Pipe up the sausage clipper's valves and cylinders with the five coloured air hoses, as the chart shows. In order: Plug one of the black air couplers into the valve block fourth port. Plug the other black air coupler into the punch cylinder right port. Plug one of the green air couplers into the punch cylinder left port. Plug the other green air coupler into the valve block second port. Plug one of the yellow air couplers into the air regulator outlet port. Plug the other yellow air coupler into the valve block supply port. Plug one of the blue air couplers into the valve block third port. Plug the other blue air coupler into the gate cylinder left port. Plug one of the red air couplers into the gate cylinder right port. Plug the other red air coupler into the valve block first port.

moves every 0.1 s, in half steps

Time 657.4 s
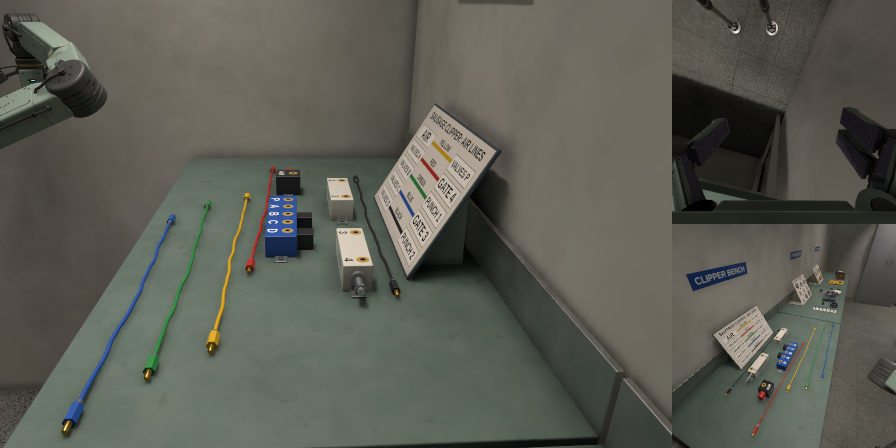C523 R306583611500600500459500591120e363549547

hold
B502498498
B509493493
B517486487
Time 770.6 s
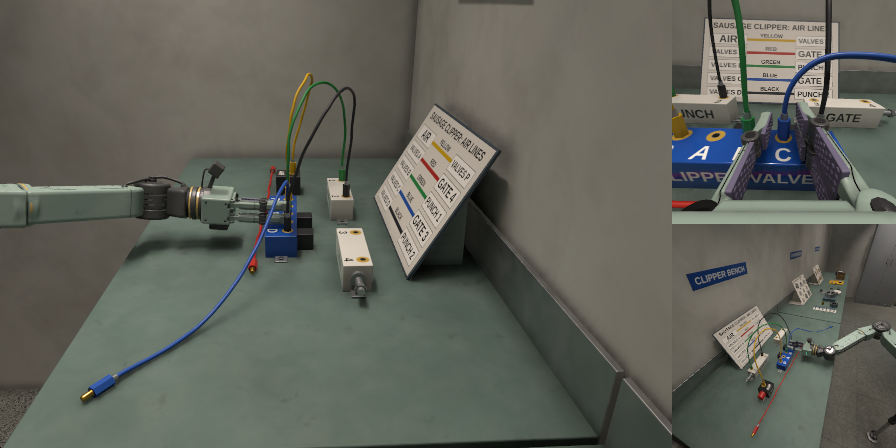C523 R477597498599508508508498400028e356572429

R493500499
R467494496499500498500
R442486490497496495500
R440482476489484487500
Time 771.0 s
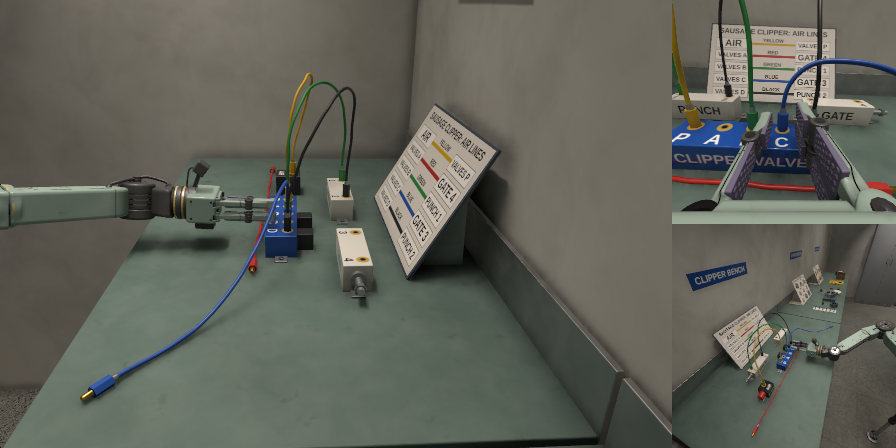C523 R469595497599506510511496401028e352572426

R448480461482472482500
R456480446481470483500
R459480433481472485512
R464482429481476487500
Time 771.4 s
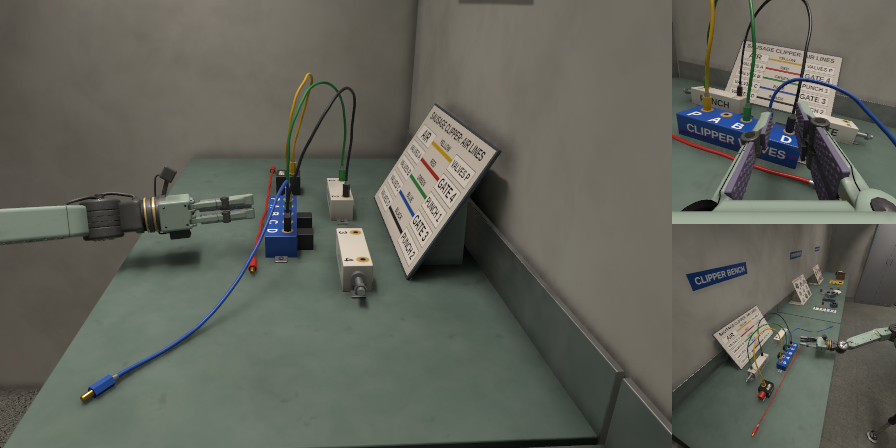C523 R460591485595497530529480406031e331578416

R467486423482478491500
R471490421482482495500
R474492417482484500500
R477494416481486502500
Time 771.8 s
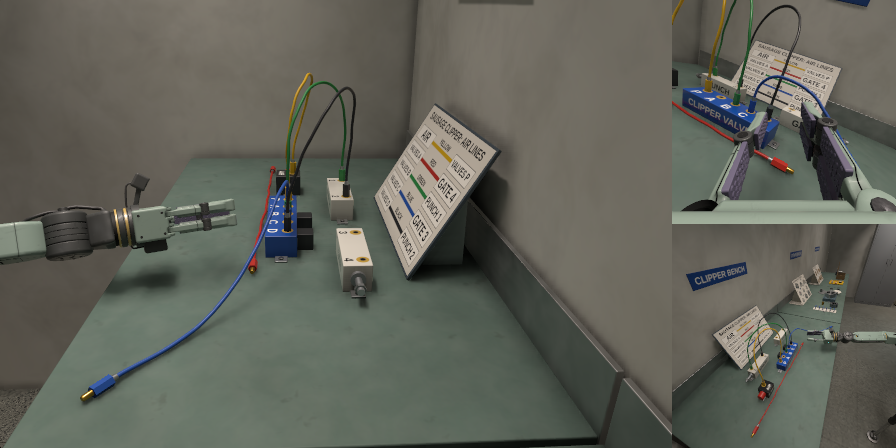C523 R454589468591499542540467414040e314589412

R480498408481486507500
R479500397479488512500
R481502391478490519500
R483506382474490528500
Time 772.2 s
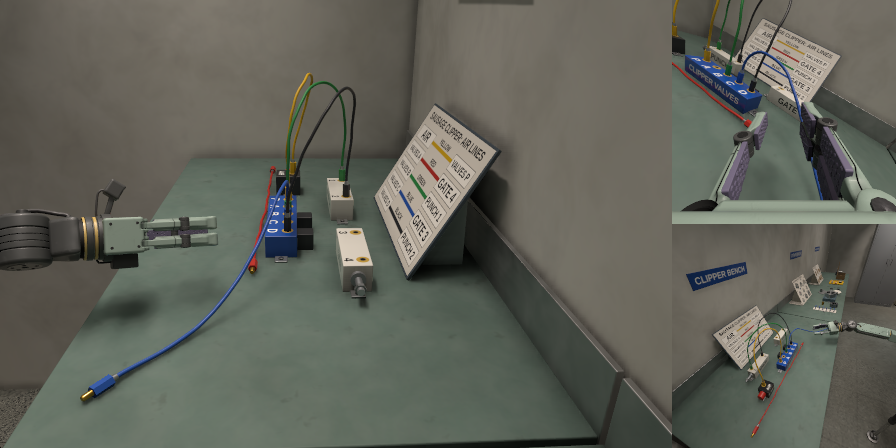C523 R450589445586516548550459424040e307590412

R484510379473492535500e509410500
R486514383472494543500
R485512385470496548500
R485512394467496551500
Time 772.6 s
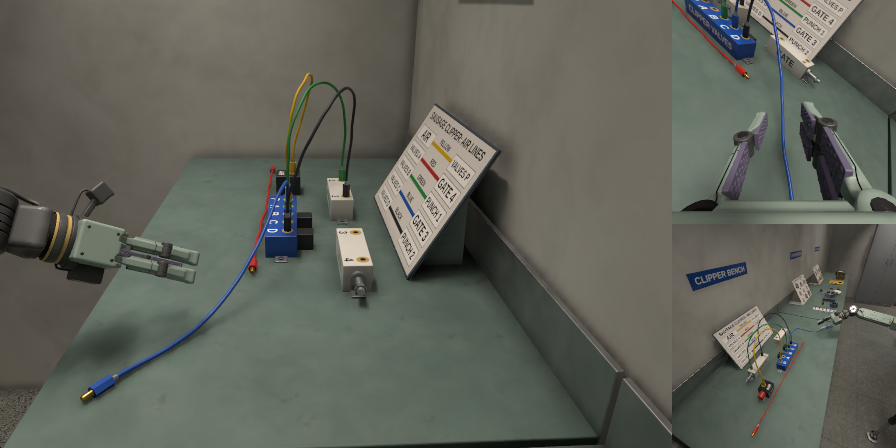C523 R447592420573551545566462435040e313571413

R484512401466498554500
R483508413468498553500
R482506420468500553500
R479504428466500554500
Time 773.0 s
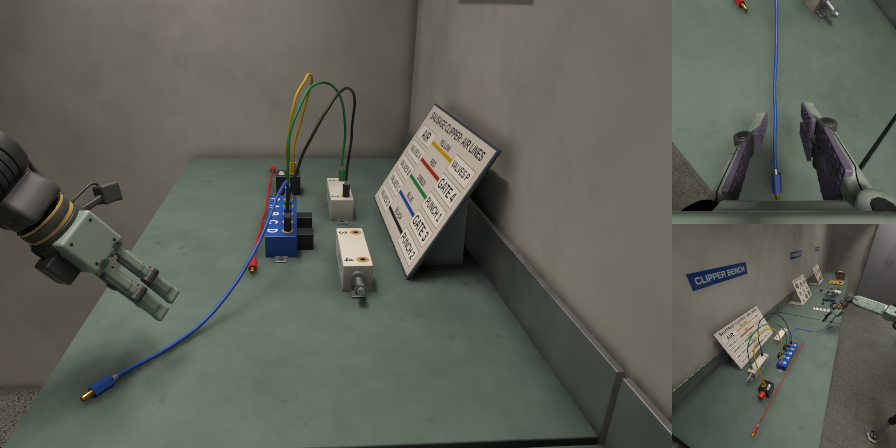C523 R443593402547583531579476444040e330556420

R476502436465498552500
R472502442463498553500
R471504449463498551500
R476506463464498546500
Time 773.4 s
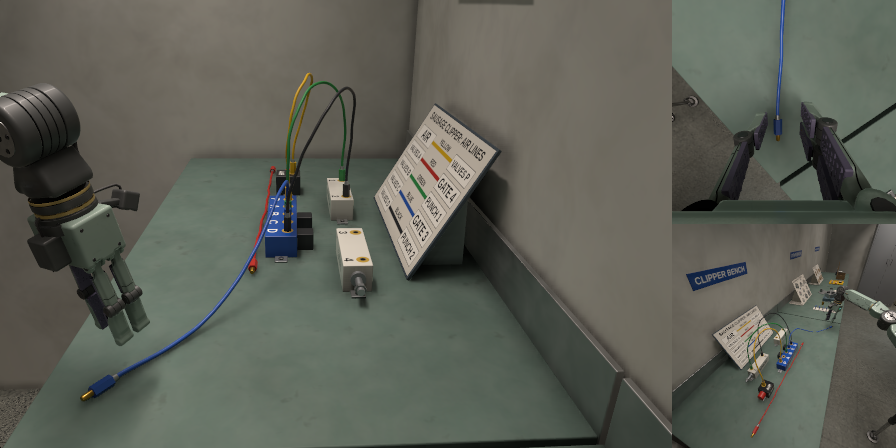C523 R437593390514599508586492449040e353552433

R481512474468500540500e570508548
R489526486475500527500e535502523
R497532495485498516500e508502507
R499524498493498508500
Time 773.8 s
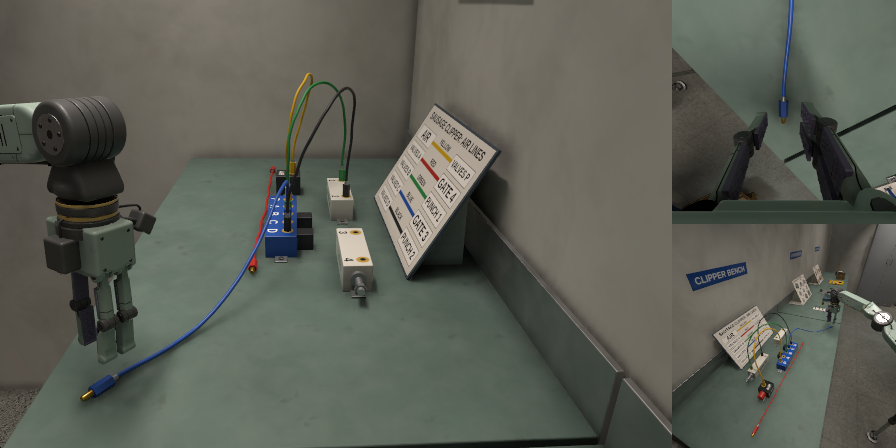C523 R434597387497600493587500450040e361553439

hold
hold
R501504502500500500490
R501522502
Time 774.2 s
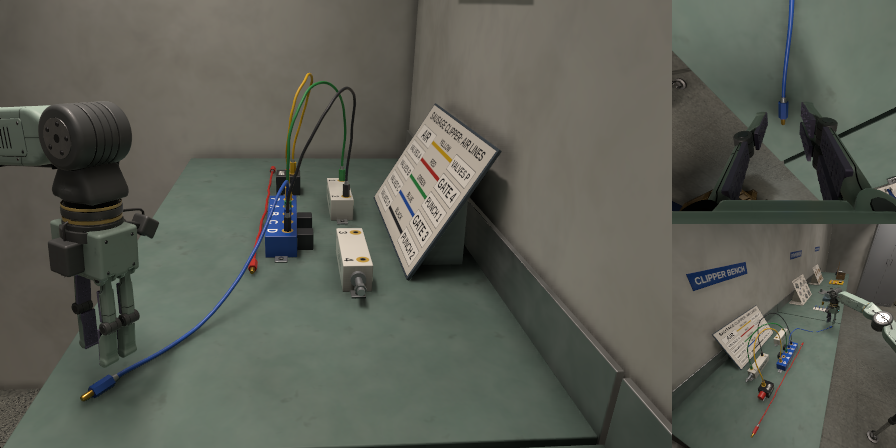C523 R434598387496600493587500450039e362553439

R500540500500502500500
R500548500
R500546500
R500536500
